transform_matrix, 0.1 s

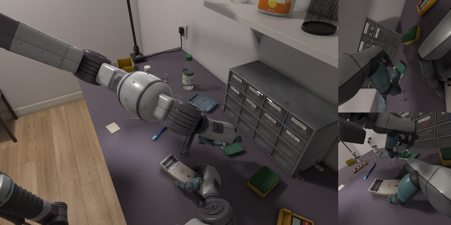R 591 -73 16, -39 68 -62, 87 50 0, 37, tips 23 18 153, 23 96 155, 9 56 78. L 733 -11 78, 23 45 -87, -93 36 -6, 24, tips 24 -27 134, 25 -89 135, 9 -55 79. Camera 412 -498 703, 21 73 -65, 95 -31 -3
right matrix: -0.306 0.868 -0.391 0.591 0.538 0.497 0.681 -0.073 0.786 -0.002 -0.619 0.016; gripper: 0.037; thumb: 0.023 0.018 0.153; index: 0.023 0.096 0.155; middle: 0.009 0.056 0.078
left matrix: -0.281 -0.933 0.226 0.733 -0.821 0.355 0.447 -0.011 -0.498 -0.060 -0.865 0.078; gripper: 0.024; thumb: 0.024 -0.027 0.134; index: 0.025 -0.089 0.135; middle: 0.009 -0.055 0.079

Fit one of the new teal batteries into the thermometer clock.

right matrix: -0.305 0.867 -0.393 0.590 0.541 0.498 0.678 -0.073 0.783 -0.006 -0.622 0.013; gripper: 0.022; thumb: 0.024 0.053 0.146; index: 0.027 0.062 0.146
left matrix: -0.473 -0.819 0.324 0.709 -0.746 0.568 0.347 -0.009 -0.468 -0.077 -0.880 0.081; gripper: 0.009; thumb: 0.025 -0.033 0.132; index: 0.026 -0.083 0.133; middle: 0.009 -0.054 0.079
